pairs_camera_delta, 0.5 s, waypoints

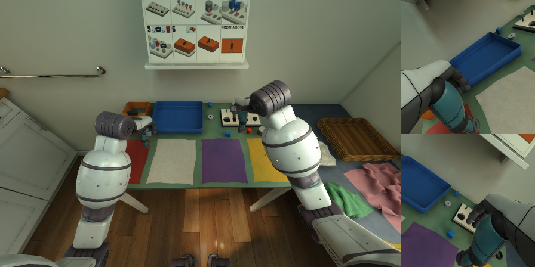R 175 -55 663, 0 62 79, -3 -79 62, 70, tips 22 13 153, 30 103 155, 6 103 154. L -247 21 706, 0 61 79, -5 79 -61, 70, tips 22 -13 153, 30 -103 155, 6 -103 154. Base. Head 0 52. Camera 694, 0 -61 -79

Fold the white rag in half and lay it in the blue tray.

R: position x=-89 y=+48 z=+6 rotation rx=+0.0 ry=+1.1 rz=+1.6 grip=-16 thumb thumb_x=+0 thumb_y=+7 thumb_z=+0 index index_x=+0 index_y=-9 index_z=+0 middle middle_x=+0 middle_y=-9 middle_z=+0 | L: position x=+5 y=+21 z=-1 rotation rx=-0.1 ry=+0.2 rz=+0.1 grip=-17 thumb thumb_x=+0 thumb_y=-8 thumb_z=+0 index index_x=+0 index_y=+9 index_z=+0 middle middle_x=+0 middle_y=+9 middle_z=+0 | base forward=+1 left=+0 turn_left=+0.0 | head pan=+0.3 tilt=-0.5
